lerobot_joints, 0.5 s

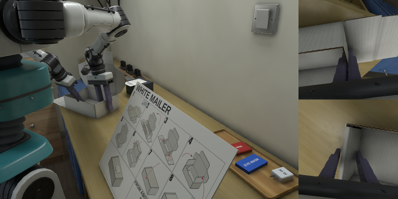R joints 86 -7 -122 63 -81 69 -107, 468 7 32, -1 -17 -99, 6 98 -17, 43. L joints 78 49 -119 109 33 -51 86, 493 226 19, 48 -3 -87, 7 100 0, 2. Torso joints 398. Base. Camera -289 -738 494, 77 51 -38, 54 -84 -3
{"right_j1.pos": 86.3, "right_j2.pos": -7.2, "right_j3.pos": -122.3, "right_j4.pos": 62.8, "right_j5.pos": -81.0, "right_j6.pos": 69.4, "right_j7.pos": -107.4, "right_grip.pos": 33, "left_j1.pos": 78.3, "left_j2.pos": 48.6, "left_j3.pos": -118.6, "left_j4.pos": 109.3, "left_j5.pos": 33.0, "left_j6.pos": -50.9, "left_j7.pos": 85.8, "left_grip.pos": 2, "t1.pos": 398.0, "forward.pos": 0.0, "left.pos": 0.0, "turn_left.pos": 0.0}

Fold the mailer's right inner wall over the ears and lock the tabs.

{"right_j1.pos": 86.3, "right_j2.pos": -7.1, "right_j3.pos": -123.0, "right_j4.pos": 63.1, "right_j5.pos": -81.4, "right_j6.pos": 70.0, "right_j7.pos": -106.9, "right_grip.pos": 6, "left_j1.pos": 78.4, "left_j2.pos": 48.1, "left_j3.pos": -118.9, "left_j4.pos": 108.4, "left_j5.pos": 34.7, "left_j6.pos": -50.3, "left_j7.pos": 84.7, "left_grip.pos": 0, "t1.pos": 397.6, "forward.pos": 0.0, "left.pos": 0.0, "turn_left.pos": 0.0}
